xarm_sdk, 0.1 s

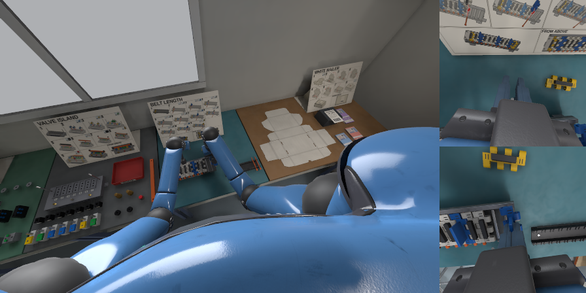R 488 -86 90, 1 -1 -100, 9 -100 1, 5. L 615 59 80, 49 -10 -87, -20 -98 0, 15. Base. Camera 96 -18 848, 51 -14 -85, -27 -96 0
right.set_servo_cartesian([488.4, -86.3, 89.8, 179.6, -0.3, 5.1])
right.set_gripper_position(42)
left.set_servo_cartesian([615.0, 59.0, 80.2, -180.0, -30.0, -11.7])
left.set_gripper_position(133)
base.move(0.0, 0.0, 0.0)

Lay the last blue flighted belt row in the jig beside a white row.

right.set_servo_cartesian([479.3, -51.2, 90.7, 179.9, -0.1, 0.7])
right.set_gripper_position(0)
left.set_servo_cartesian([614.9, 58.6, 80.2, -180.0, -30.0, -11.7])
